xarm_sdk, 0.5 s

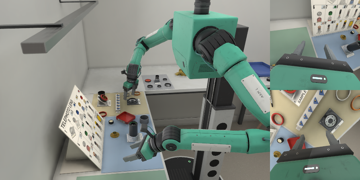R 405 -229 100, 14 -14 -98, -68 -73 0, 77. L 446 375 149, 74 -35 -58, -42 -91 0, 70. Base. Camera 482 1045 776, -8 -89 -44, -100 10 -1
right.set_servo_cartesian([405.5, -229.0, 100.3, 179.9, -11.4, -43.2])
right.set_gripper_position(598)
left.set_servo_cartesian([445.5, 374.5, 149.1, 179.6, -54.8, -24.7])
left.set_gripper_position(540)
base.move(0.0, 0.0, 0.0)

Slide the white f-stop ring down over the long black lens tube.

right.set_servo_cartesian([405.1, -352.4, 81.6, 180.1, -15.4, -34.8])
left.set_servo_cartesian([445.4, 374.2, 149.3, 179.6, -54.9, -24.8])
base.move(0.1, -0.1, 0.0)
